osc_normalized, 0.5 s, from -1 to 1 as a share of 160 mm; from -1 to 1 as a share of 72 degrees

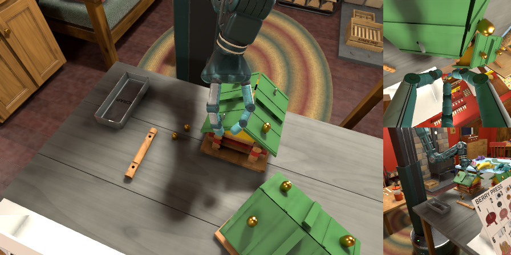R 540 -44 176, 73 -7 -68, 66 36 66, 24, tips 0 -20 153, 18 10 153, -18 10 152. Base. Camera 818 -150 590, -56 8 -82, 10 99 2

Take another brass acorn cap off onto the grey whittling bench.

[0.059, 0.275, 0.094, -0.338, 0.248, 0.524, 0.68, 0.000, 0.000, 0.000, 0.000, 0.000, 0.000, 0.000, 0.000, 0.000, 0.000, 0.000, 0.000]
